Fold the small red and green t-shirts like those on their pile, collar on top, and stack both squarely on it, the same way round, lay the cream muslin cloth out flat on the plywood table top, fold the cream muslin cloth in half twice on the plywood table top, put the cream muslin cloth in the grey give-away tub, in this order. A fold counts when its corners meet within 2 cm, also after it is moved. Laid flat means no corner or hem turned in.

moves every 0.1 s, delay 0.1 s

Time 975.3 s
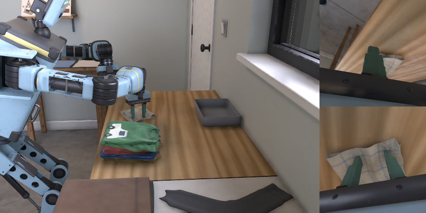C522 R475654597500600500410500457044e449594525 L436633640517591463591500542000e390599727

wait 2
R499502500
R499502499
R499502499500500500504
R498502499
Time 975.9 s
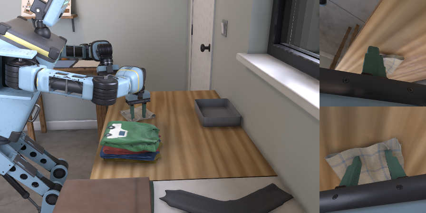C522 R475654597500600500410500457048e449594524 L436633640517591463591500542000e390599727

hold
R499503499
R499503499500500501505
R498502499
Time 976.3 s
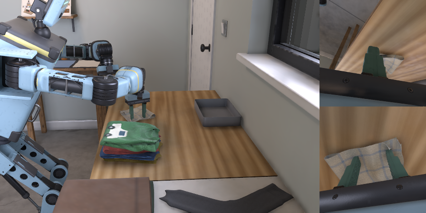C522 R474654597500600500410501457056e449594524 L436633641517591463591500542000e390599727

R498502499
R498503499
R498503499500500500504
R498502498
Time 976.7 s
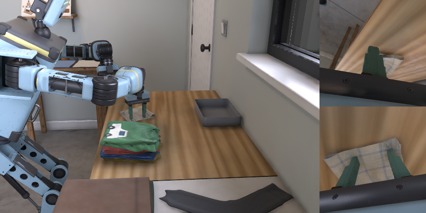C522 R474654596500600500410500457059e449594524 L436633640517591463591500542000e390599727

hold
hold
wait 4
R500497499
R500491499
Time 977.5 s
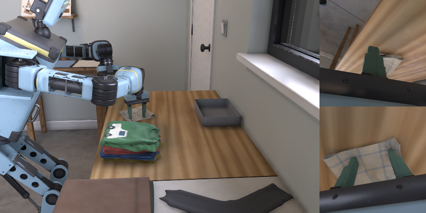C522 R473654596500600500410500456060e449594523 L436633641517591463591500542000e390599727

R500487500499501500500
R499485502
R498485507
R497486512
